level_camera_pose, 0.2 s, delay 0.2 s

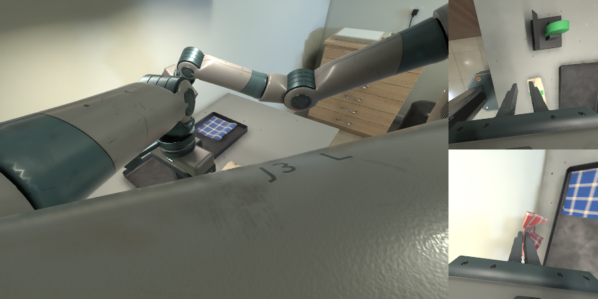R -238 433 751, -50 76 41, 59 65 -48, 6. L -94 417 291, 0 100 1, -80 0 61, 31. Base. Camera 1378, -3 67 74, 100 5 0
R440608438450576541559565452006 L476604323500600501420500561031 B500500500

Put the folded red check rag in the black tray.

R441610438450576541559565452007
